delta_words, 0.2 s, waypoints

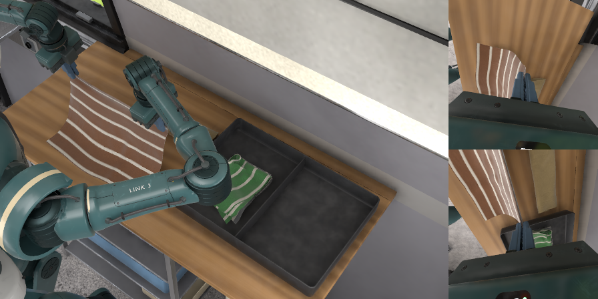R -148 1118 986, 12 98 16, 60 -20 78, 2. L -395 1117 1168, 13 98 16, 59 -20 78, 2. Base. Camera 1290, 0 78 63, 100 0 0

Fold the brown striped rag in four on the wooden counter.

R right 5 down 4 away 5 tipaway 0 close 2 L right 3 down 4 away 6 tipaway 0 close 2 B500500500
